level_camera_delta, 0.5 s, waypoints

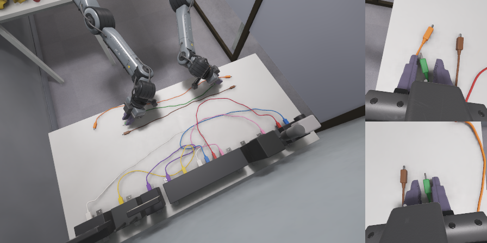R -256 762 280, -54 76 -36, -56 0 83, 23. L 201 763 520, 59 77 26, 40 0 -92, 31. Base. Camera 794, 1 94 34, 100 -2 0

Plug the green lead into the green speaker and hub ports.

R500512500500500500500 L499511500500500500500 B500500500
